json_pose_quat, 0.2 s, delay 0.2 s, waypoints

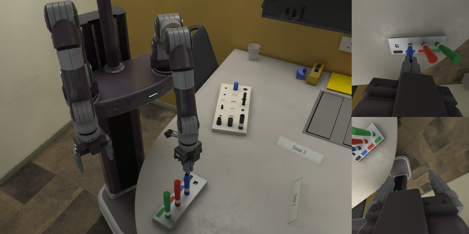R 342 -264 318, 0 0 -100, 0 -100 0, 94. L 449 41 191, 1 0 -100, 16 -99 0, 7. Base. Camera 1148 -443 1184, -64 40 -65, 54 84 -1
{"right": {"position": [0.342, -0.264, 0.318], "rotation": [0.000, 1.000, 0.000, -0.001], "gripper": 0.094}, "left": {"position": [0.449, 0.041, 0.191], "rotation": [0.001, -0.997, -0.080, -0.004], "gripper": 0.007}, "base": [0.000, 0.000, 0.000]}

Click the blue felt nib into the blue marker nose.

{"right": {"rotation": [0.001, 1.000, 0.000, 0.000]}, "left": {"position": [0.449, 0.042, 0.192], "gripper": 0.000}}
